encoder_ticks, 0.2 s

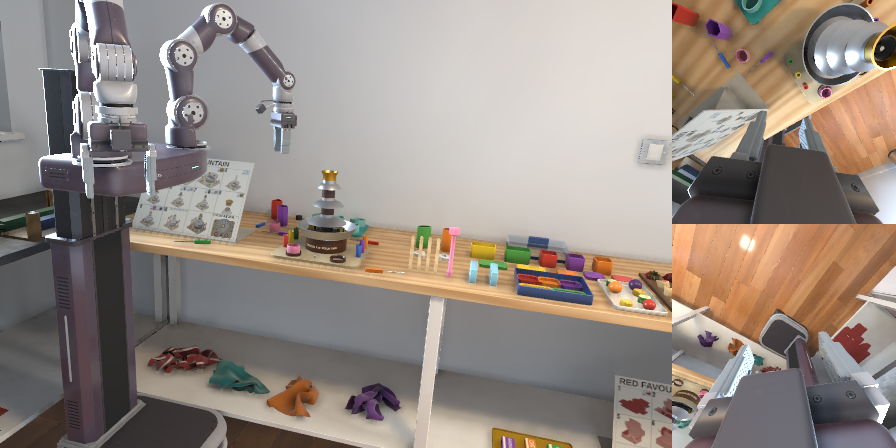R joints 46 -7 38 104 0 45 0, 276 -409 1136, 0 1 -100, -71 -70 0, 94. L joints 47 -8 42 99 0 47 -2, 275 420 1135, 0 0 -100, 70 -72 -1, 48. Torso joints 827. Base. Camera 896 -1207 1337, -24 94 -25, 96 26 6
2567,1971,2475,3233,2051,2563,2046,94,2583,1957,2528,3176,2043,2579,2021,48,827,0,0,2048

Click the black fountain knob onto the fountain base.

2566,1958,2501,3217,2051,2565,2046,94,2604,2042,2505,3149,2008,2563,1946,37,829,0,0,2048
